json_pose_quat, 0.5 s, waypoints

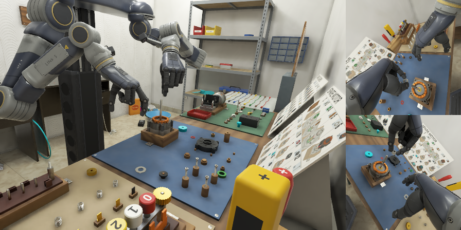R 338 -151 144, 0 0 -100, 91 41 0, 86, tips 15 -4 124, 23 97 126, 7 97 125, -10 40 66, -22 39 60. L 386 -16 190, -6 -7 -100, -71 71 -1, 3, tips 15 -34 125, 16 -60 125, 7 -44 68, -10 -41 61, -21 -40 55. Base. Camera 764 -585 332, -49 82 -32, 85 53 6
{"right": {"position": [0.338, -0.151, 0.144], "rotation": [0.001, 0.541, 0.841, 0.001], "gripper": 0.086, "thumb": [0.015, -0.004, 0.124], "index": [0.023, 0.097, 0.126], "middle": [0.007, 0.097, 0.125], "ring": [-0.010, 0.040, 0.066], "little": [-0.022, 0.039, 0.060]}, "left": {"position": [0.386, -0.016, 0.190], "rotation": [0.039, 0.383, -0.923, 0.021], "gripper": 0.003, "thumb": [0.015, -0.034, 0.125], "index": [0.016, -0.060, 0.125], "middle": [0.007, -0.044, 0.068], "ring": [-0.010, -0.041, 0.061], "little": [-0.021, -0.040, 0.055]}, "base": [0.000, 0.000, 0.000]}

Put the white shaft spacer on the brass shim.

{"right": {"thumb": [0.015, -0.005, 0.124], "index": [0.024, 0.098, 0.126], "little": [-0.021, 0.039, 0.059]}, "left": {"position": [0.369, -0.010, 0.180], "rotation": [0.042, 0.376, -0.925, 0.018], "gripper": 0.000, "thumb": [0.015, -0.040, 0.123], "index": [0.017, -0.054, 0.124]}}
